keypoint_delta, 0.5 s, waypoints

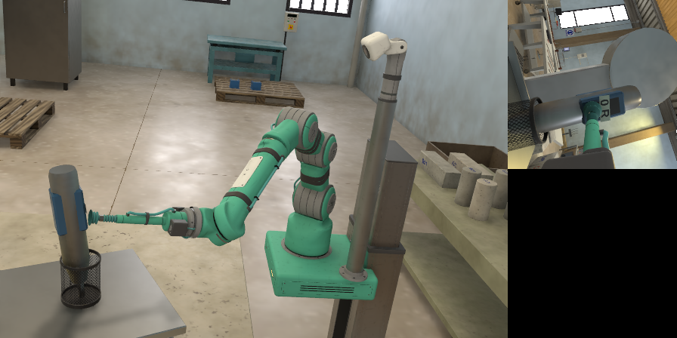R -277 514 1006, -88 -17 -44, 15 -99 8, 40. Camera 1773, 4 35 94, 99 -11 0

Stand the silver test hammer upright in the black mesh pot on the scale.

R530497515500500500500500500
